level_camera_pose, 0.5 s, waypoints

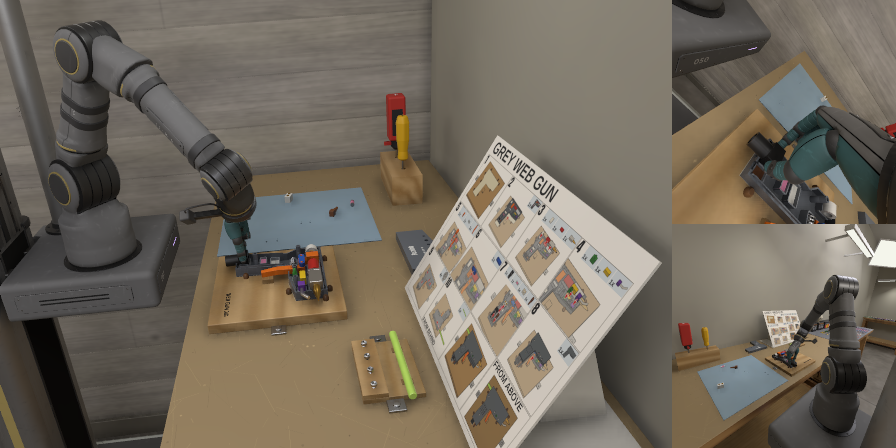R -200 488 951, 5 100 0, -10 1 99, 11, tips 13 22 105, 13 54 106, 6 38 53. Base. Camera 535, -2 42 91, 100 6 0
R450622488505600500490501599011t500500500i500500500m500500500 B500500500

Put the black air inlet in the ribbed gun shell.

R450622488505600500490501599014t500497500i500502500m500500501
